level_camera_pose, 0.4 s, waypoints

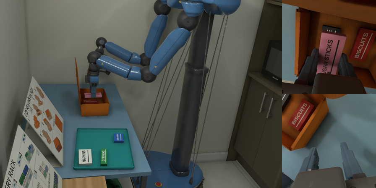R -260 712 1891, -19 90 -40, -86 5 51, 44. L -219 737 1641, 0 100 0, -26 0 96, 39. Base. Camera 1648, 4 40 92, 100 -9 0
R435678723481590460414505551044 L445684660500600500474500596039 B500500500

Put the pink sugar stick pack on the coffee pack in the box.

L445691660500600500474500596032
